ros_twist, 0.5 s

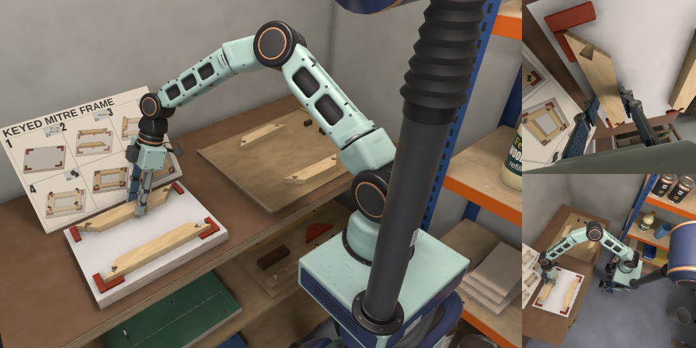R 570 342 61, 0 43 -90, -100 -1 0, 44. Base. Camera -281 518 732, 65 -46 -60, -60 -80 -4

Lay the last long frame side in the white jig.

twist: {linear: {x: 0.002, y: -0.001, z: -0.005}, angular: {x: 0.00, y: 0.00, z: 0.00}}
gripper: {position: 0.060}
cmd_vel: {linear: {x: 0.000, y: 0.000}, angular: {z: 0.000}}
